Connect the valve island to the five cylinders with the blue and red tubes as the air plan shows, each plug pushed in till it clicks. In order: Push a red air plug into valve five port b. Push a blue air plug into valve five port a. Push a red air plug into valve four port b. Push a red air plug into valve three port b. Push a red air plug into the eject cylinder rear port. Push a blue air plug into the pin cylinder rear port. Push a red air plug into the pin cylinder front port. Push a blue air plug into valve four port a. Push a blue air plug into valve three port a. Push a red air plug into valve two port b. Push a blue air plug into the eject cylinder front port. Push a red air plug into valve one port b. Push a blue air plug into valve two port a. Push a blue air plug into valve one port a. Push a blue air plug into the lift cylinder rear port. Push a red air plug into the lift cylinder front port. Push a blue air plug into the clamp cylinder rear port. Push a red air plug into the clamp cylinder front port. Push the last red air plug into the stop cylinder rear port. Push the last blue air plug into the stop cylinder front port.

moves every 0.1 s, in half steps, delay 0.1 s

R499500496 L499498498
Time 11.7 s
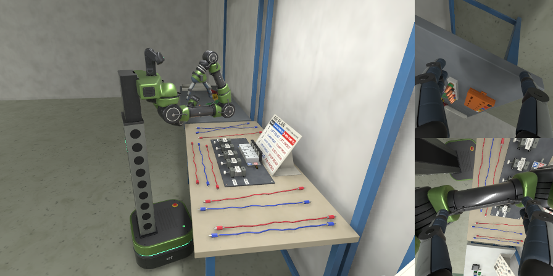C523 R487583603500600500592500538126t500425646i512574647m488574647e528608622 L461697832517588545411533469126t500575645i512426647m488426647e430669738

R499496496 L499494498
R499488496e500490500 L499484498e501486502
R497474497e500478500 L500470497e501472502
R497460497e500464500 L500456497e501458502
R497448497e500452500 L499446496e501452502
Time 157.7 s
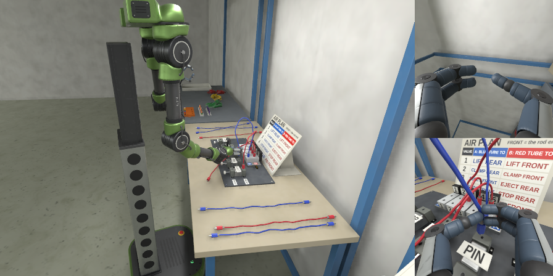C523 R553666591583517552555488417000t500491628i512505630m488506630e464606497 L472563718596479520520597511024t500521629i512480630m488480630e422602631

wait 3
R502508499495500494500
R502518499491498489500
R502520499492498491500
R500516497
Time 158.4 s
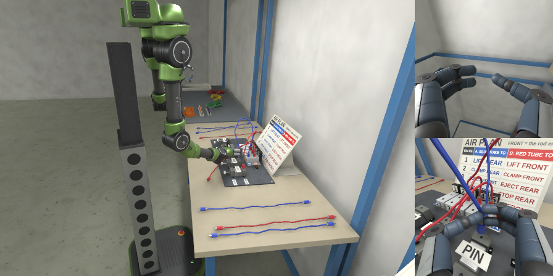C523 R553667591584516552555484418000t500491628i512505630m488506630e465607498 L472563718596479520520597511024t500521629i512480630m488480630e422602631

R500512497
R499512498
R497512497
R499512498
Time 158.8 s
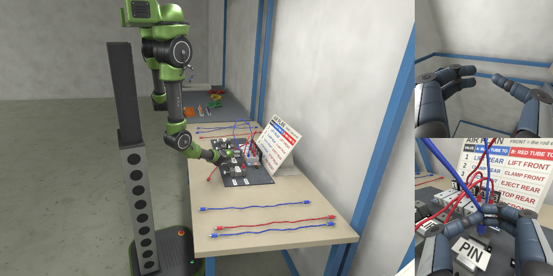C523 R553670591584516552555481418000t500491628i512505630m488506630e467607499 L472563718596479520520597511024t500521629i512480630m488480630e422602631

hold
R499504498
hold
hold
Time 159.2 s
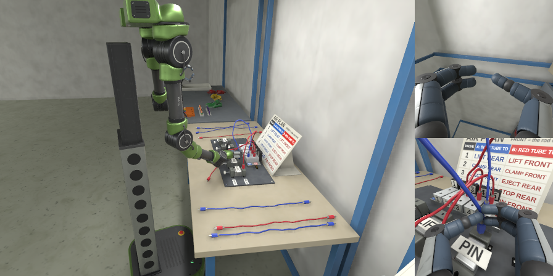C523 R553672591584515553555481418000t500491628i512505630m488506630e468606500 L472563718596479520520597511024t500521629i512480630m488480630e422602631

hold
R500508497500500503500
R502516496501502504500
R502520496
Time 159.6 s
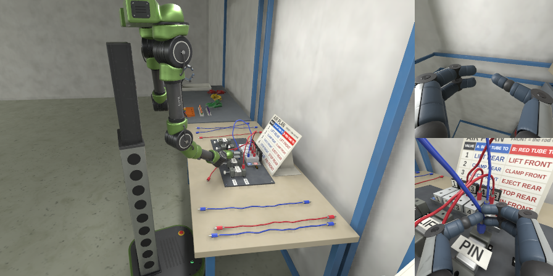C523 R553672591584516553555482418000t500491628i512505630m488506630e468606500 L472563718596479520520597511024t500521629i512480630m488480630e422602631

R500522497500500503500
R498524494
R496526493
R498520494t500512492
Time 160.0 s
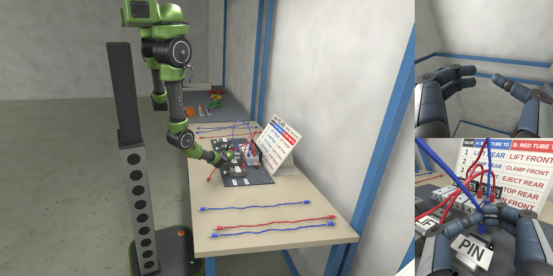C523 R554674592583517553555482418000t500491628i512505630m488507630e470606502 L472563718596479520520597511024t500521629i512480630m488480630e422602631

R498518494
R498510494
R498502494
R498496494
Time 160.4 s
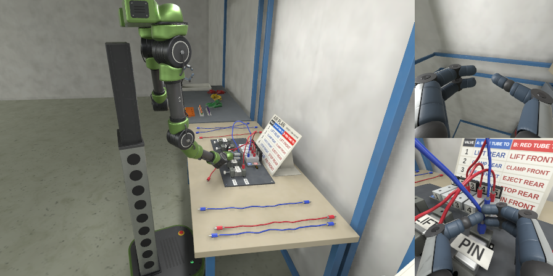C523 R554674592583516553555482418000t500491628i512505630m488507629e470606502 L472562717596478520520597511024t500521629i512480630m488480630e422602631

R498490494
hold
Rt500511493i500491495m500492495
R497492497t500511492i500490494m500491495
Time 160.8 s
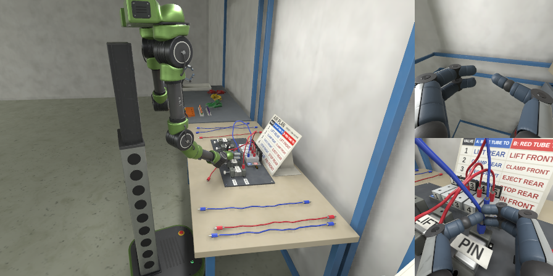C523 R554674591583518552555482418000t500491628i512505630m488506629e468607501 L473563718596479520519598511024t500521629i512480630m488480630e422602631

Rt500512491
hold
Ri500489494m500491494
hold
hold
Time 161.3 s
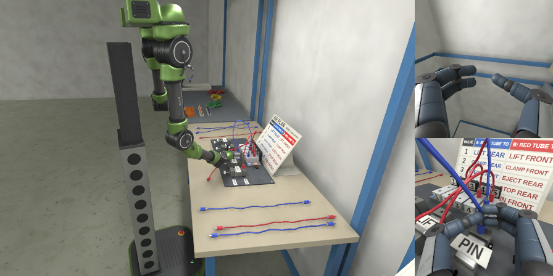C523 R554674591583517552555482418000t500491628i512505630m488505630e468607501 L472563718596479520519598511024t500521629i512480630m488480630e422602631

R496496495t500511493i500491495m500493495
R492498494t500503497i500500498m500500498
R489498491t500495500i500509500m500508500
R487496490t500492501i500512501m500511501
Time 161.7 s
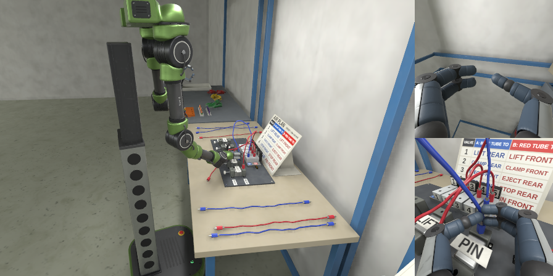C523 R553674591583517552555482418000t500490628i512505630m488506630e468607500 L472563718596479520520598511024t500521629i512480630m488480630e422602631

R481494484t500492502i500511501m500510502
R470496478500500503500t500495501i500506501m500505501
R460490471498496507500t500495500i500505500m500505500
R453484467498490513500t500497500m500504500
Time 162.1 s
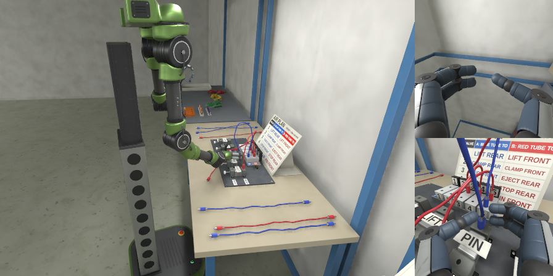C523 R550673589583518552555483418017t500482629i512517631m488516630e465606498 L472563718596479520520597511024t500521629i512480630m488480630e422602631

R447480463497486518500
R445476460494484524500
R443474459489484528500
R444470456485484529500
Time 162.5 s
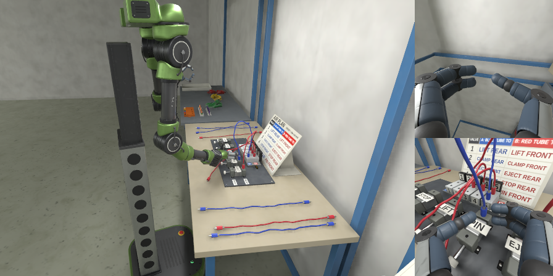C523 R541670584577527558562487423023t500479629i512520631m488519631e455605489 L472563718596479520520597511024t500521629i512480630m488480630e422602631

R442468455481484530500
R442468455476486531500
R444468456474488531500
R445468458471490530500
